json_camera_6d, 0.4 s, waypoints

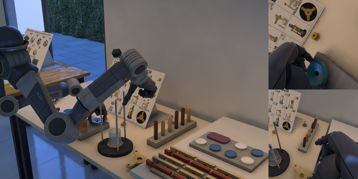R 7 32 1224, -29 75 59, 69 -27 67, 72, tips 15 -12 123, 16 105 124, 6 44 74, -10 40 67, -22 39 60. L -188 156 1669, -7 86 51, -91 16 -39, 34, tips 15 -12 124, 15 -78 125, 6 -44 72, -10 -40 64, -22 -40 57. Base. Camera 772, -2 -94 -35
{"right": {"position": [0.007, 0.032, 1.224], "rotation": [-0.662, -0.605, 0.442, 0.691, -0.266, 0.672], "gripper": 0.072, "thumb": [0.015, -0.012, 0.123], "index": [0.016, 0.105, 0.124], "middle": [0.006, 0.044, 0.074], "ring": [-0.010, 0.040, 0.067], "little": [-0.022, 0.039, 0.060]}, "left": {"position": [-0.188, 0.156, 1.669], "rotation": [0.412, 0.493, -0.766, -0.908, 0.159, -0.386], "gripper": 0.034, "thumb": [0.015, -0.012, 0.124], "index": [0.015, -0.078, 0.125], "middle": [0.006, -0.044, 0.072], "ring": [-0.010, -0.040, 0.064], "little": [-0.022, -0.040, 0.057]}, "base": [0.000, 0.000, 0.000]}

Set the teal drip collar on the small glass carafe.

{"right": {"position": [0.007, 0.032, 1.224], "rotation": [-0.662, -0.605, 0.442, 0.691, -0.266, 0.672], "gripper": 0.072, "thumb": [0.015, -0.012, 0.123], "index": [0.016, 0.106, 0.124], "middle": [0.006, 0.044, 0.074], "ring": [-0.010, 0.041, 0.066], "little": [-0.021, 0.039, 0.059]}, "left": {"position": [-0.186, 0.119, 1.651], "rotation": [0.412, 0.493, -0.766, -0.909, 0.160, -0.386], "gripper": 0.019, "thumb": [0.015, -0.028, 0.123], "index": [0.016, -0.063, 0.123], "middle": [0.006, -0.044, 0.067], "ring": [-0.010, -0.040, 0.060], "little": [-0.021, -0.041, 0.054]}, "base": [0.000, 0.000, 0.000]}
